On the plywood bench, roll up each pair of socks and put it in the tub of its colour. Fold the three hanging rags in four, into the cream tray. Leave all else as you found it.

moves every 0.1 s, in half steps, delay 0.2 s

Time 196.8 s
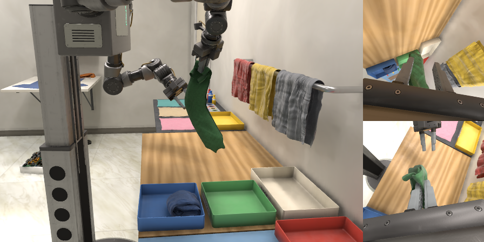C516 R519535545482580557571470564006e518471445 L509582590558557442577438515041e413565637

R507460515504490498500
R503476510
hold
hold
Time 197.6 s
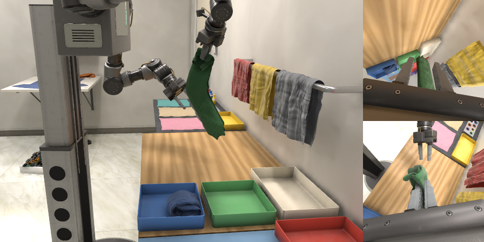C516 R521526548479579558565467568006e519466447 L509582590558557442577438515041e413565637

hold
hold
hold
hold
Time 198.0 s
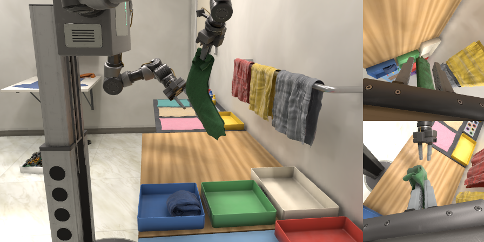C516 R521526548479579558565467568006e519466447 L509582590558557442577438515041e413565637

hold
hold
hold
hold
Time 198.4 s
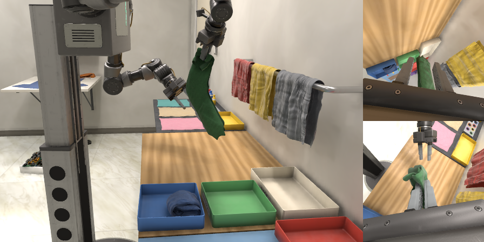C516 R521526548479579558566467568006e519466447 L509582590558557442577438515041e413565637

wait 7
R500500500500496496500
R502500500501490492500
R504500502501482488500
R504500504499478486500
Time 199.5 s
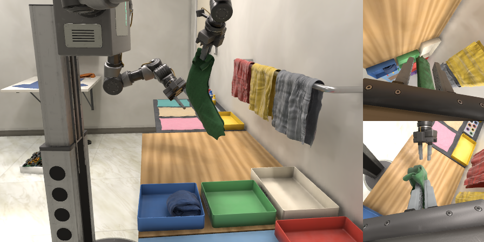C516 R521526548480579558564466569006e519466447 L509582590558557442577438515041e413565637

R504500504500476484500
R504500504500474482500
R504502504500474482500
R504500504498474482500
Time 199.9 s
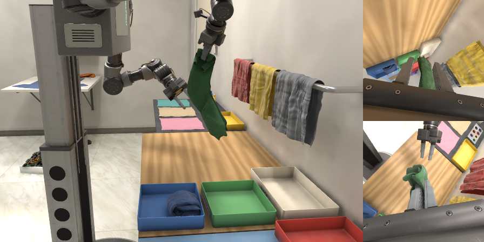C516 R521526549479581555548460578006e519463451 L509582591558557442577438515041e413565637

R504500504498476484500
R504500504498474484500
R506502505500474482500
R506500505500474482500
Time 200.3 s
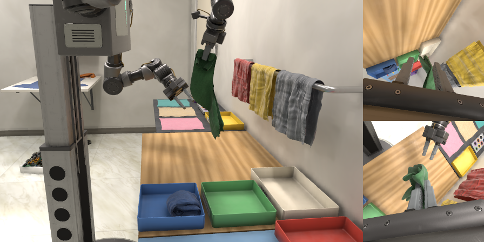C516 R522527550480584550529456585006e520460455 L509582590558557442577438515041e413565636

R506500505500476482500
R504500502500476484500
R504500502500476484500
R504500504498474482500
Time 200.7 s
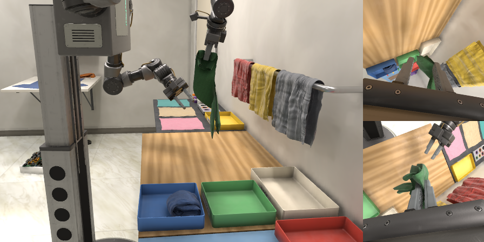C516 R523527551481586547509454588006e520457458 L509582590558557442577438515041e413565636

R506500505498474482500e498476520
R506500505500474482500
R506500505500474484500
R504502502500474484500
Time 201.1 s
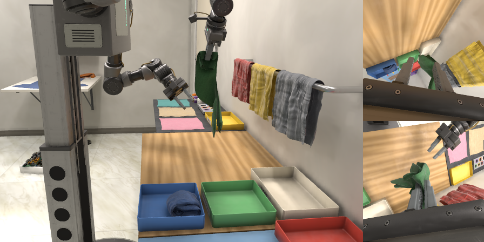C516 R524527552484589543489455589006e520453462 L509582591558557442577438515041e413565637

R506500503500476484500
R506500503500476482500
R506500505500474484500
R504500504499472486500
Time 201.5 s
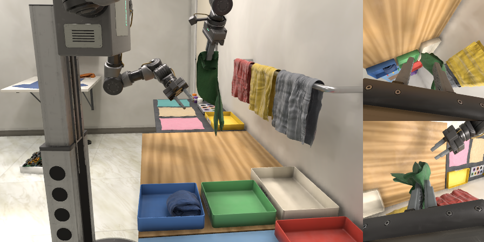C516 R525527552487591540470458585006e520451465 L509582590558558442577438515041e413565637

R504500504499470488500
R504500502499470488500
R504500502499472488500
R504500502499472488500
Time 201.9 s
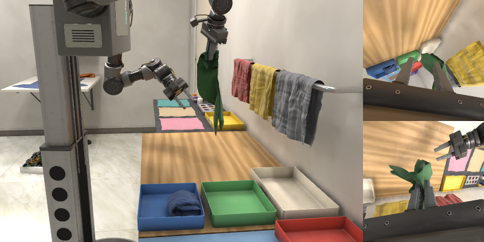C516 R526527553487592537450462578006e520448468 L509582590558557442577438515041e413565637

R504500504499472490500
R506500505499472490500
R506500505499470490500e494478520
R506500503499472488500
